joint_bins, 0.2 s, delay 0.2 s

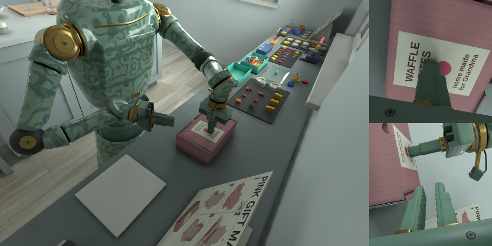R joints 32 48 -72 135 -38 -62 13, 451 -92 894, 91 41 0, 0 1 100, 14. L joints 79 0 -59 64 104 -133 13, 576 1 862, 0 -1 -100, -100 0 0, 0. Torso joints 240. Base. Camera 780 -527 1389, -39 63 -67, 81 59 8

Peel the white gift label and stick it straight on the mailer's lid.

128 128 128 128 128 128 128 33 129 135 122 147 143 121 146 1 128 128 128 128
